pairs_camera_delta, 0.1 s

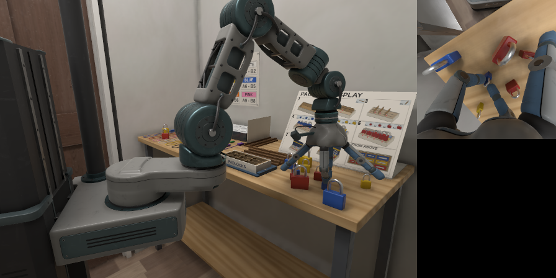R 347 109 691, 11 98 19, 55 -22 81, 12, tips 0 -16 157, 124 0 138, 0 15 157, -124 0 138. Base. Camera 1146, -4 -97 -24

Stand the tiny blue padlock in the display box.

position x=+0 y=+0 z=+0 grip=-6 thumb thumb_x=+0 thumb_y=+4 thumb_z=+0 index index_x=+0 index_y=+0 index_z=+0 middle middle_x=+0 middle_y=-5 middle_z=+0 ring ring_x=+0 ring_y=+0 ring_z=+0 | base forward=+0 left=+0 turn_left=+0.0
